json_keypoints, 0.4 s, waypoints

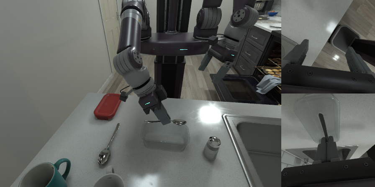R 637 -8 105, 5 50 -87, -100 -4 -9, 5. L 389 164 153, 5 -32 -95, -92 -39 8, 94. Camera 978 -11 450, -80 -18 -58, -18 98 -5
{"right": {"points": [630.6, -67.5, 208.9, 649.5, -7.4, 106.0, 624.5, -8.5, 103.9]}, "left": {"points": [382.6, 202.8, 266.4, 336.8, 142.4, 157.3, 441.5, 186.4, 148.4]}}

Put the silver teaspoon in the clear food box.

{"right": {"points": [632.1, -64.0, 190.4, 648.6, -3.9, 87.3, 628.3, -4.8, 85.6]}, "left": {"points": [382.4, 202.6, 266.4, 336.6, 142.2, 157.3, 441.4, 186.3, 148.5]}}
